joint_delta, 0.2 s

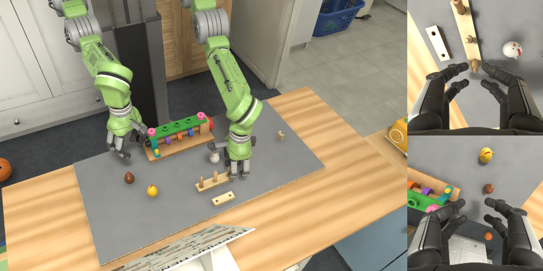R joints -3 -21 87 39 48 -131 115, 494 -175 129, 0 0 -100, 44 -90 0, 34, tips 18 -25 147, 18 25 147, -18 25 147, -18 -24 146. L joints -9 40 26 19 32 -103 27, 654 102 60, 0 0 -100, -97 26 0, 24, tips 18 20 147, 18 -20 146, -18 -19 146, -18 20 146. Torso joints 750. Base. Camera 1131 -249 869, -59 30 -75, 43 90 2

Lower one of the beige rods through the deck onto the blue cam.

R500500500500500500500499t500500500i500500499m500500500r500500500 L500500501500500500500493t500495500i500504500m500504500r500496500 B500500500
